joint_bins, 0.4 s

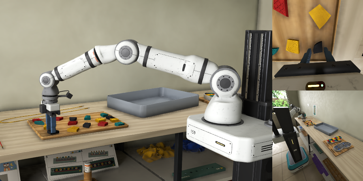R joints 40 69 47 0 63 135, 623 -478 30, 1 0 -100, -9 100 -1, 44. Torso joints 507. Base. Camera 1015 1004 492, -48 -86 -19, -87 48 1

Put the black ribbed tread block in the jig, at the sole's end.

128 129 128 128 128 128 68 128 128 128 128
